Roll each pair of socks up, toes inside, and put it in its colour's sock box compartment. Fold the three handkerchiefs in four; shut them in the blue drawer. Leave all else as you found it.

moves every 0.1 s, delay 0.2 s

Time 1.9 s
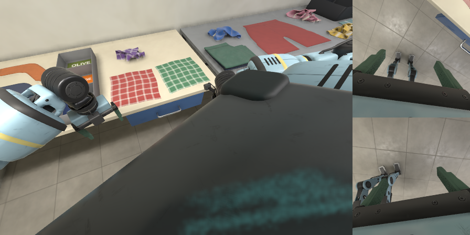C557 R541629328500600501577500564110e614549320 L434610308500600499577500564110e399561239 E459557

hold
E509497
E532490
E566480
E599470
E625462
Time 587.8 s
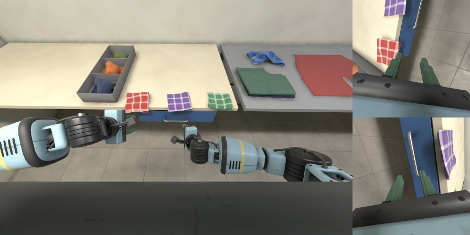C554 R509651339480552583500416554037e589601271 L455614323526574562499565424043e367570260 E500554

R486521519515501500500 L488504501509501499500
R488517515512500500500 L490504501508501499500
R492511511509500500500 L493503501506501500500
R497505507
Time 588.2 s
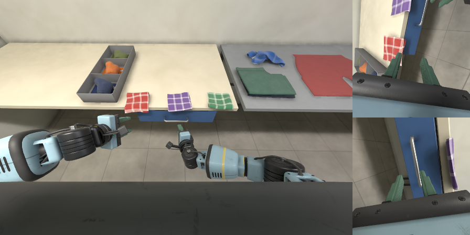C554 R503660347481533592500406534037e576608268 L450615323528565571499574433043e364570253 E500554

hold
R500500501
R500500500500500500500
R500500500
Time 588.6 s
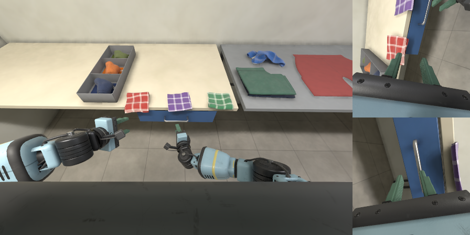C554 R502662349480527594500404528037e573609268 L449616323529562573498577436043e363570252 E500554

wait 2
R501500501
R501501501
hold
R500500500
hold
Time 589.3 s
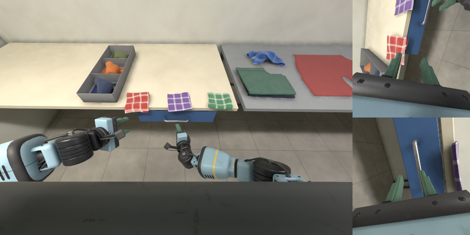C554 R502662350481527594500404528037e573609268 L449616323529562573498577436043e363570252 E500554

hold
R500499503
R499497507e497496506
R498496512e495495508
R498495515501500501500e493495507
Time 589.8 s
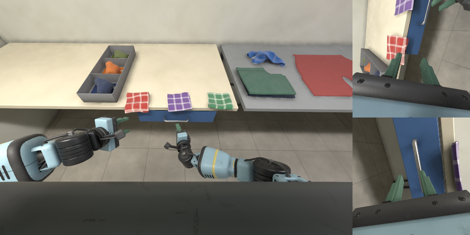C554 R502662351481527594500404528037e572608269 L449616323529562573498577436043e363570252 E500554

R498497516
R498498516500500500497
R498500516
R498500516
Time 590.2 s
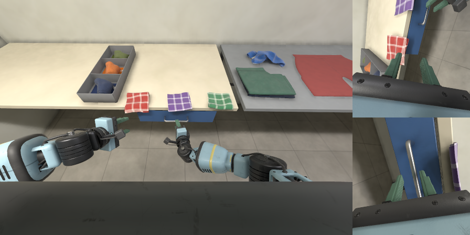C554 R501660358480527594501404527034e569606272 L449616323529562573498577436043e363570252 E500554

R497500512
R499500509
hold
R500500502
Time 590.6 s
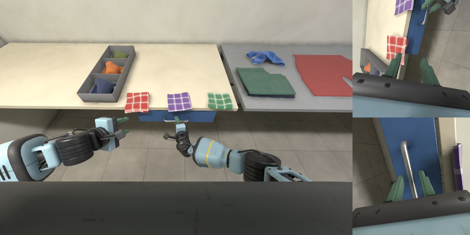C554 R501661363481527594500404527034e566605273 L449616323529562573498576436043e363570252 E500554

hold
R500500500
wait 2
R500500500500500500466
hold
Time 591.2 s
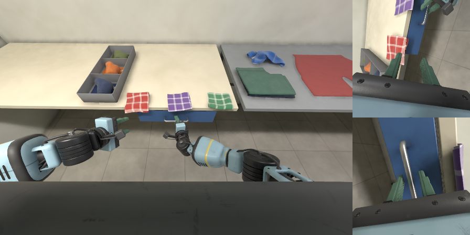C554 R500660364480527594501404527034e565605274 L449616323529562573498577436043e363570252 E500554

hold
R500500500
hold
hold
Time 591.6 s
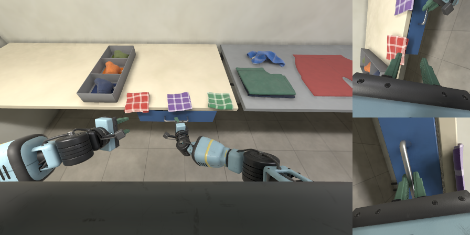C554 R500660364480527594500404527012e564605274 L449616323529562573498577436043e363570252 E500554

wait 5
R499500500
hold
hold
R499500499
R499500497
R499500495
R499500493
R499500490
R499500489
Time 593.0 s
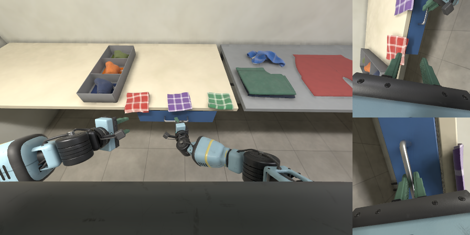C554 R500660363480527594500404527012e565605273 L449616323529562573498576436043e363570251 E500554

R499500489
R499500490
R499500489
R499500489
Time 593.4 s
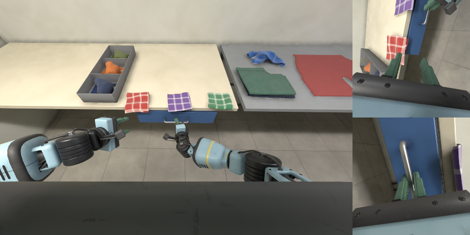C554 R500660361480527594500404527012e566606272 L449616323529562573498576436043e363570251 E500554

R499500489
R500500489
R500500489
R500500489
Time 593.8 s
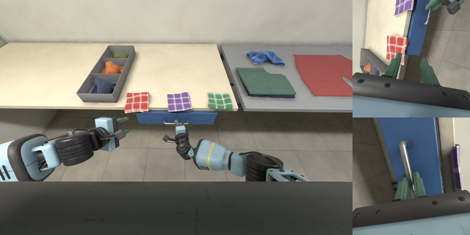C554 R500660359480527594500404527012e567606272 L449616323529562573498576436043e363570251 E500554

R500500489
R500499489
R500499490
R500499490
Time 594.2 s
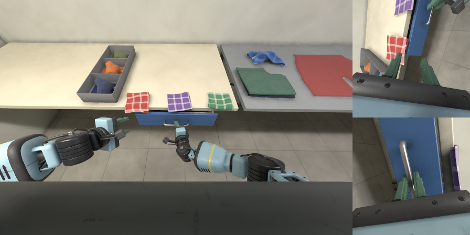C554 R500661356480527594500404527012e569607270 L449616323529562573498576436043e363570251 E500554

R500499489
R500499489
R500499489
R500499491
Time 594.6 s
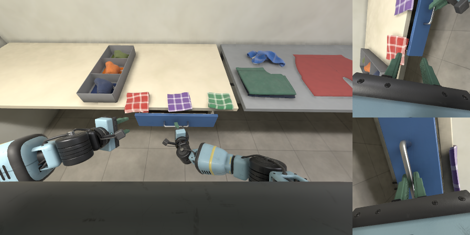C554 R500661353480527594500404527012e570608269 L449616323529562573498576436043e363570251 E500554

hold
hold
R500499494
R500499492
R500499490
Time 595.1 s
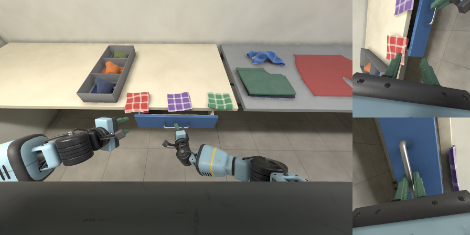C554 R500661352480527594500404527012e571608269 L449616323529562573498576436043e363570251 E500554

R500499490
R500499489
R500499489
R500499489
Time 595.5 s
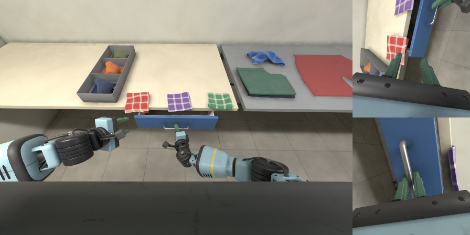C554 R500661350480527594500404527012e571609268 L449616323529562573498576436043e363570251 E500554

R500499489
R500499489
R500499489
R500499489
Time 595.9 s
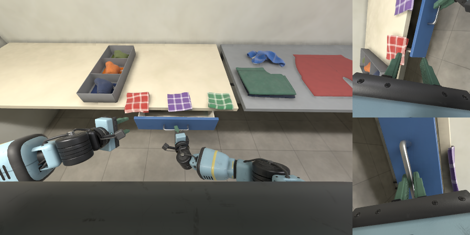C554 R500661347480527594500404528012e573610267 L449616323529562573498576436043e363570251 E500554

R500499489
R500499489
R500499489
R501499489
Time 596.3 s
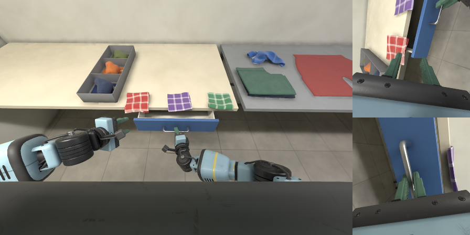C554 R500661345480527594500404528012e573610265 L449616323529562573498576436043e363570251 E500554

R501499489
R501499489
R501499489
R501499489
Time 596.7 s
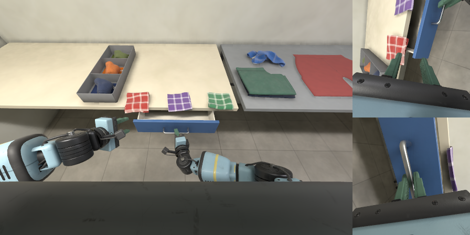C554 R500661343480527594500404528012e574611265 L449616323529562573498576436043e363570251 E500554

R501499490
R501499490
R501499489
R501499489
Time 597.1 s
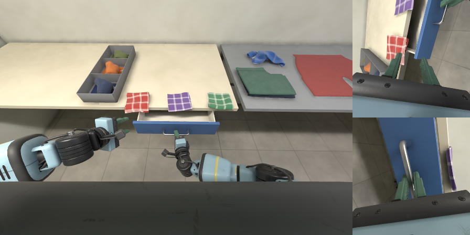C554 R500661340480527594500404528012e575611263 L449616323529562573498576436043e363570251 E500554

R501499489
R501499489
R501499488
R501499489
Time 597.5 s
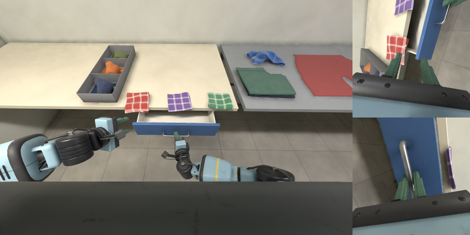C554 R500661338480527594500404528012e576612262 L449616323529562573498576436043e363570251 E500554

R501499489
R501499489
R501499489
R501499489
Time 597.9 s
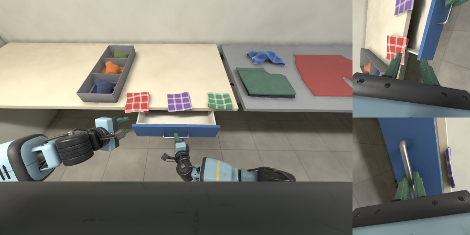C554 R500661335480527594500404528012e576613261 L449616323529562573498576436043e363570251 E500554

R501498489
R501498488
R501498489
R501498489
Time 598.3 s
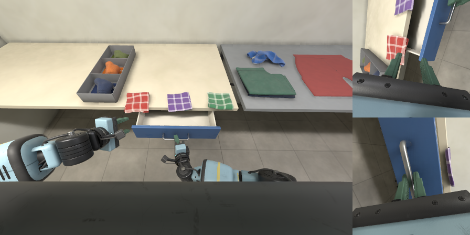C554 R499661333480527594500404528012e577613260 L449616323529562573498576436043e363570251 E500554

R501498489
R502498489
R502498489
R501498489
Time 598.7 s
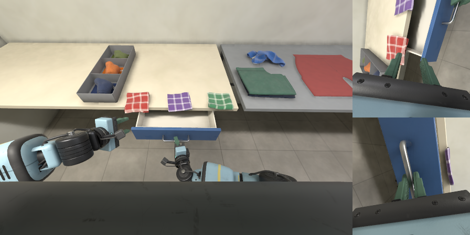C554 R499661330480527594500404528012e578614259 L449616323529562573498576436043e363570251 E500554

R501498489
R502498489
R502498489501501500500
R502498489
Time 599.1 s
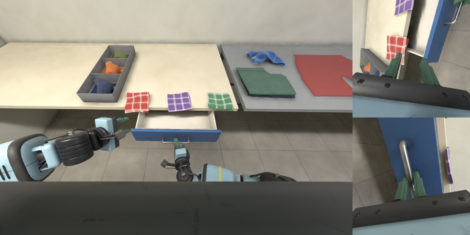C554 R499661327480527594500404528012e578614257 L449616323529562573498576436043e363570251 E500554

R501498489
R501498490
R501498489
R502498489
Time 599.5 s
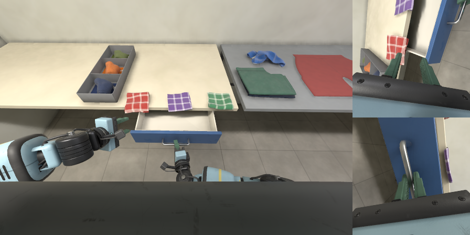C554 R499661325481527594500404527012e578615256 L449616323529562573498576436043e363570251 E500554

R502498489
R501498489501501500500
R501498489
R501499489
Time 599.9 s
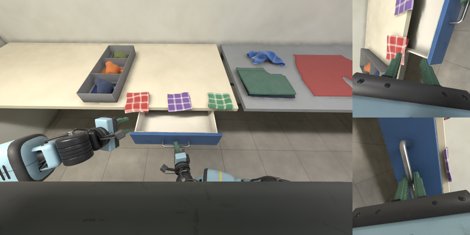C554 R499661323481527595500404527012e579616255 L449616323529562573498576436043e363570251 E500554

R501499489
R501499489
R501499489
R501499489
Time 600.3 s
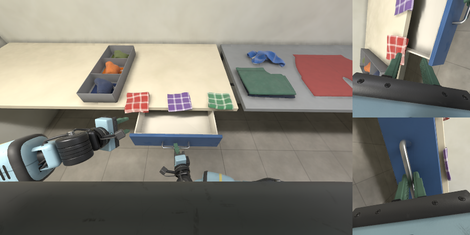C554 R499661320481526595500404526012e579616253 L449616323529562573498576436043e363570251 E500554

R501499488
R501499488
R501499489
R501499489
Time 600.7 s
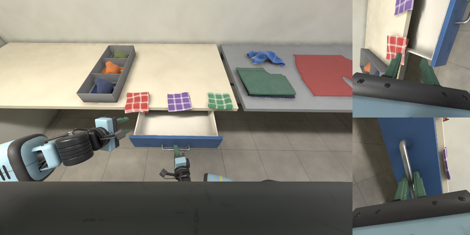C554 R499661318481526595500404526012e579616252 L449616323529562573498576436043e363570251 E500554

R501499489
R501499489
R501499489
R501499488
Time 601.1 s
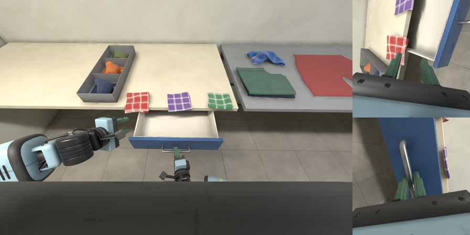C554 R499661315481526595500404526012e579617251 L449616323529562573498576436043e363570251 E500554

R501499488
R502499488
R502499489
R502499489
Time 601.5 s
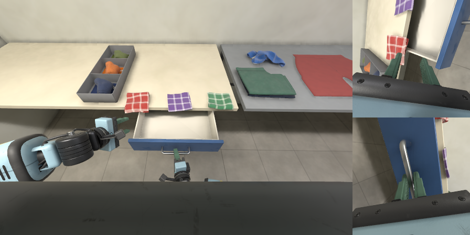C554 R499661313481526595500404526012e580618249 L449616323529562573498576436043e363570251 E500554

R501499489
R501499488
R502499488
R502499488
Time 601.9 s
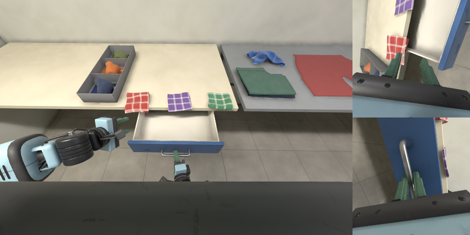C554 R499661310481526595500404526012e580618248 L449616323529562573498576436043e363570251 E500554

R502499489
R502499489
R502498489
R502498489
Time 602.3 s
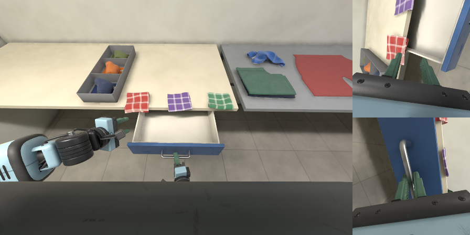C554 R499661308481526595500404526012e580618247 L449616323529562573498576436043e363570251 E500554

R502498489
R501499489
R501499489500501501500
R501499488
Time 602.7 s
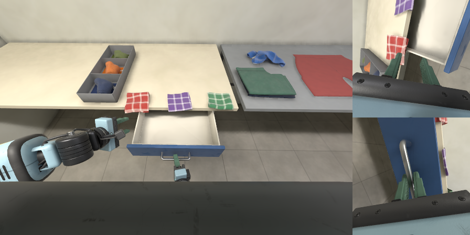C554 R499661305481526595500404526012e581619246 L449616323529562573498576436043e363570251 E500554

R502499488
R502499489
R501499489
R501499488
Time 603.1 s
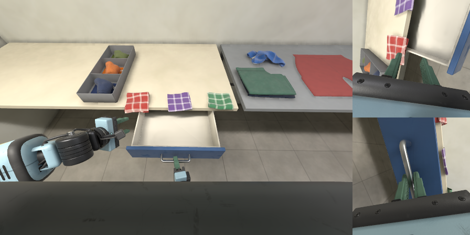C554 R499661303482526595501404526012e581619244 L449616323529562573498576436043e363570251 E500554

R501499488
R501499488
R501499489
R501499488
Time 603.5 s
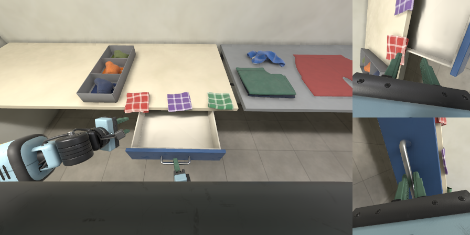C554 R498661300482526595501404526012e581620243 L449616323529562573498576436043e363570251 E500554

R501499488
R501499488
R501499489
R501499489
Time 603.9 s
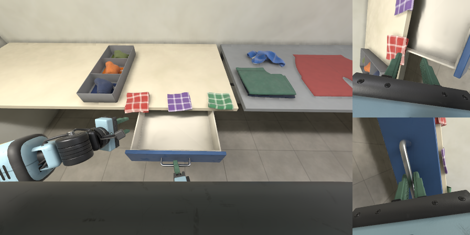C554 R498661298482526595501404526012e581620241 L449616323529562573498576436043e363570251 E500554

R501499488
R501499488
R501499488
R501499489
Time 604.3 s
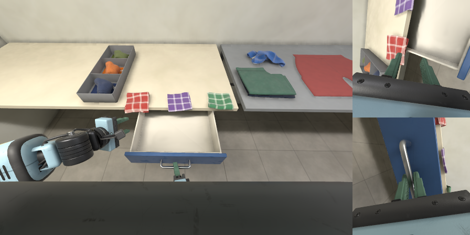C554 R498661296482526595501404526012e581620240 L449616323529562573498576436043e363570251 E500554

R501499489
R501499488
R501499488
R501499488
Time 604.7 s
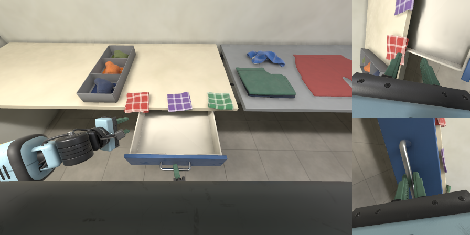C554 R498661293482526595501404526012e581621239 L449616323529562573498576436043e363570251 E500554

R501499488
R501499488
R501499489
R501499489
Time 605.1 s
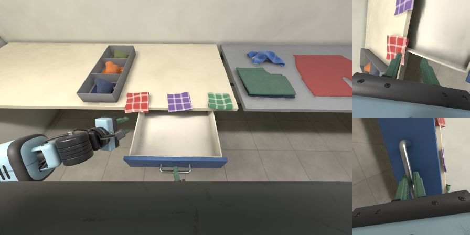C554 R498661290482526595501404526012e581621237 L449616323529562573498576436043e363570251 E500554

R501499488
R501499488
R501499488
R501499488
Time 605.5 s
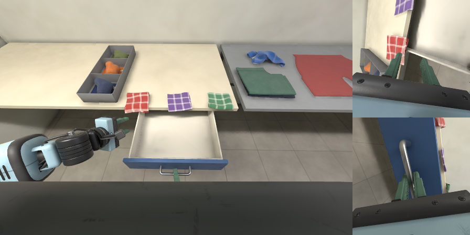C554 R498661288482526595501404526012e581622236 L449616323529562573498576436043e363570251 E500554

R501499488
R501499489
R501499491
hold
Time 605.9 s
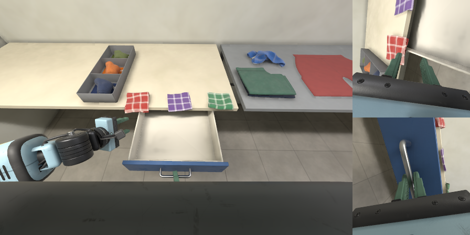C554 R498661285482526595501404526012e581622234 L449616323529562573498576436043e363570251 E500554

hold
R501499494500501500521
R501499495
R501499498
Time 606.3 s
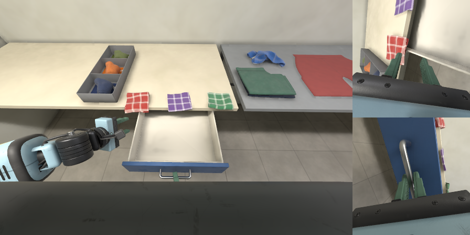C554 R498661285482526595501404526012e581622234 L449616323529562573498576436043e363570251 E500554

hold
hold
hold
hold
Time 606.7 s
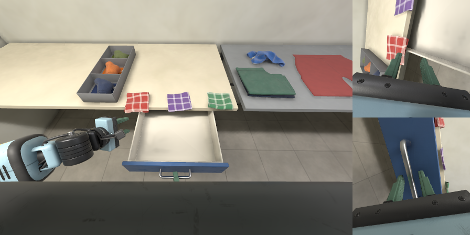C554 R498661284483526595501404526033e581622234 L449616323529562573498577436043e363570252 E500554

hold
R502498491500499500500
R505496482499498500500
R507492478497498501500
R508486480496497501500
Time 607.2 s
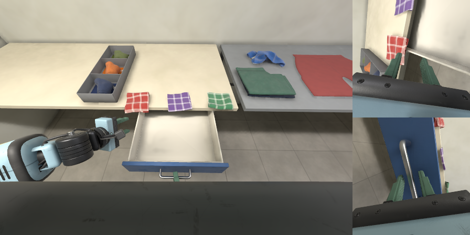C554 R499660282482526595501404527033e583622232 L449616323529562573498576436043e363570252 E500554

R510476486494496501500e523493500
R512468493493496501503e526490505
R513464499493497501500e525488511
R514464504493497501504e521487520
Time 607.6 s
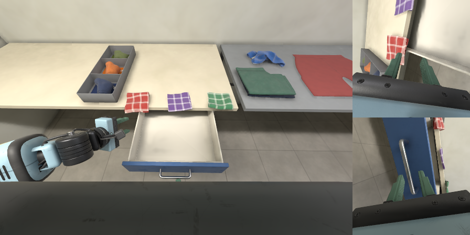C554 R502654274478532592501405533033e589620231 L449616323529562573498577436043e363570252 E500554

R513465510495498501500e518487522
R511466516497499501505e513489518
R510467522498500500500e511489517
R510470526497500500500e509488518
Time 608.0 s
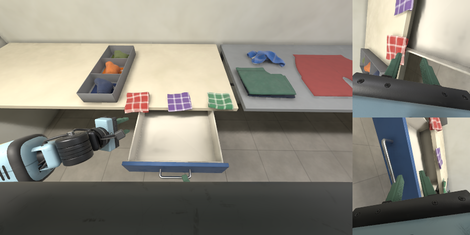C554 R508637276473541587501409542038e600613239 L449616323529562573498577436043e363570252 E500554

R510476529497501500500e509487519
R509483530498501500503e509487518
R509491531e509487516
R509497532502501500500e509488514
